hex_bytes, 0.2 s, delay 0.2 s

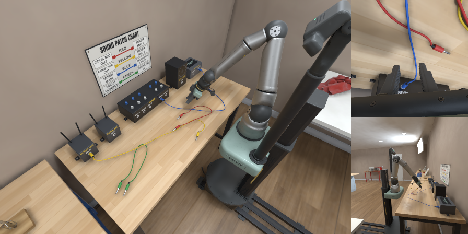R 89 793 866, -51 86 7, -13 0 -99, 33. Base. Camera 878, 1 74 67, 100 -1 0

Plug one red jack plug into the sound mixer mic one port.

7A17FA8447EC79978FB35800800800
